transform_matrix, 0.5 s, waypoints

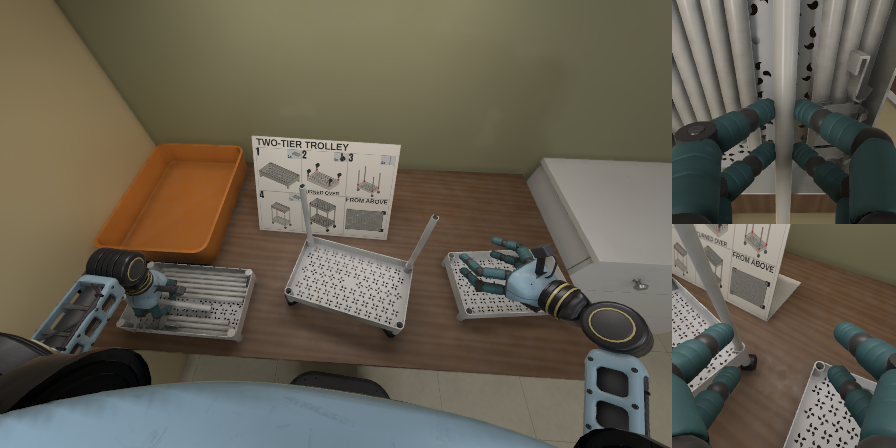R 417 -260 244, 71 49 -50, 57 -82 1, 70, tips 19 -43 131, 19 43 131, -19 43 131, -19 -43 131. L 273 483 69, -1 15 -99, -100 -5 0, 9, tips 19 13 130, 19 -12 131, -19 -12 130, -19 13 130. Base. Head 8 56. Camera 121 11 748, 55 8 -83, 14 -99 0
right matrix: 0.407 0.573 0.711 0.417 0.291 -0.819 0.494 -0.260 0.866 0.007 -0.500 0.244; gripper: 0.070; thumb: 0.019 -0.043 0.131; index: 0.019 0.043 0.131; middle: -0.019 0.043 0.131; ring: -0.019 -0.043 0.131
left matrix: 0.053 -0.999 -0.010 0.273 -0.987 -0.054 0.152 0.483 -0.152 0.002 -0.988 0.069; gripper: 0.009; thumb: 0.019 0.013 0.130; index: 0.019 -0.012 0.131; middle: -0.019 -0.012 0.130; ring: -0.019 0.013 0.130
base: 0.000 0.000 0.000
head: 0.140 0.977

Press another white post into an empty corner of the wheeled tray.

right matrix: 0.407 0.573 0.711 0.417 0.291 -0.819 0.494 -0.260 0.866 0.006 -0.500 0.244
left matrix: 0.053 -0.999 -0.012 0.273 -0.987 -0.054 0.153 0.483 -0.153 0.004 -0.988 0.108; gripper: 0.000; thumb: 0.019 0.002 0.126; index: 0.019 0.006 0.122; middle: -0.019 0.005 0.122; ring: -0.019 -0.005 0.123
